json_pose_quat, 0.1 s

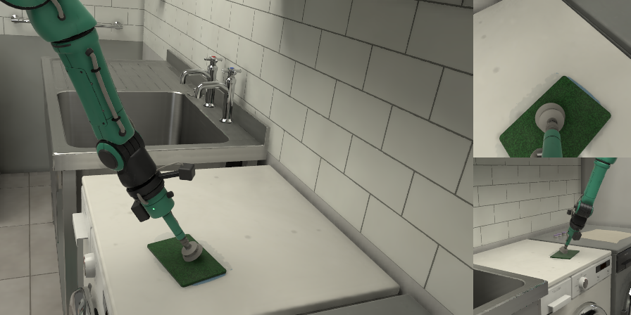R 93 -524 3, -17 -53 -83, -89 44 -10, 40. Camera -636 -243 550, 84 -39 -38, -38 -92 11
{"arm": {"position": [0.093, -0.524, 0.003], "rotation": [0.220, 0.491, -0.821, 0.193], "gripper": 0.040}}

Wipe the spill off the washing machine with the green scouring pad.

{"arm": {"position": [0.082, -0.524, -0.001], "rotation": [0.223, 0.480, -0.827, 0.190]}}
